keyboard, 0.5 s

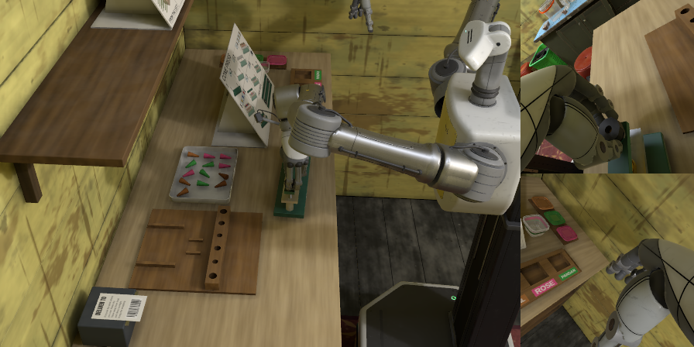R 342 857 1952, 0 100 0, -31 0 95, 104, tips 9 -10 133, 25 112 135, 7 113 135, -11 113 131. L 81 1068 1340, 0 100 -1, -23 0 97, 25, tips 15 -30 134, 26 -70 136, 7 -72 135, -11 -46 60. Base. Camera 1189, 0 61 79, 100 0 0

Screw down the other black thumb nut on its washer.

L> a1 r1 e1 z2 thumb -1 14 3 index 2 -9 3 middle 0 -7 2
